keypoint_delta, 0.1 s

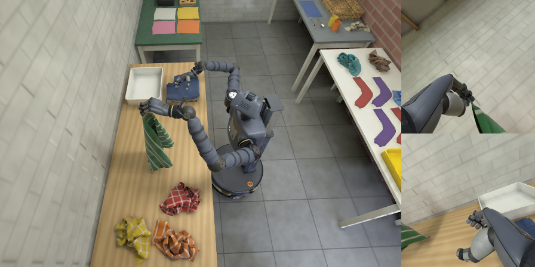R -150 1173 1137, -26 51 -82, -95 0 30, 62, tips 15 8 125, 21 86 125, 4 86 125, -13 86 121, -28 88 110. L -279 824 652, -82 57 6, 56 81 -17, 0, tips 10 -52 119, 22 -50 124, 3 -57 125, -13 -48 122, -28 -50 109. Base. Camera 1423, -1 85 53, 100 1 0

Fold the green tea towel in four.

R500504504497489496505489492t500500500i500499500m500500500r500500500l500499500 L511480535492487504494486503t509481489i497515493m502511495r500500500l500500500 B500500500
